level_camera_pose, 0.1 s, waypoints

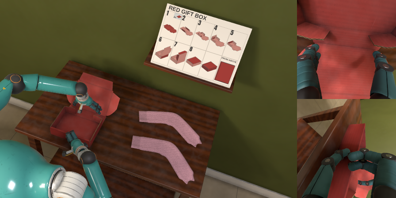R -228 1414 932, -50 47 73, -26 -88 39, 0, tips 0 0 146, 12 11 108, -12 11 108. L -164 1397 1139, 10 95 31, -97 2 24, 126, tips 0 76 145, 12 -74 146, -12 -74 147. Base. Camera 1455, 10 74 66, 99 -13 0
R443854483450547573474412539000t500500500i500500500m500500500 L459849535510595531403502524126t500500500i500500500m500500500 B500500500

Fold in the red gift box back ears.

R443853483449546573475411539000t500501499i500501500 L458851535510595530403502525126m500501500
